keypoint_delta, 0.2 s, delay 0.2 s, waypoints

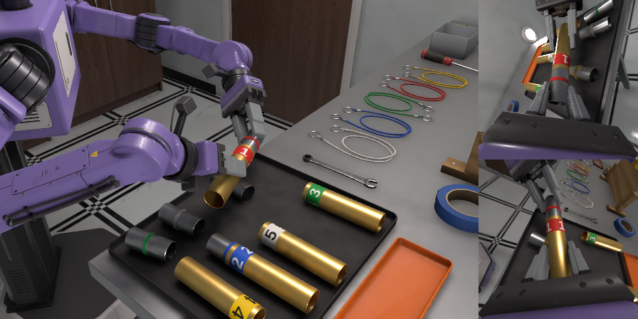R -20 463 649, 56 59 58, 82 -46 -34, 38. L 23 462 765, 19 44 -88, -59 77 26, 35. Camera 553, 0 56 83, 100 0 0

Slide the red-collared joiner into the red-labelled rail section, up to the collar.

R499499501532484486471518510 L494500489509492498497507504
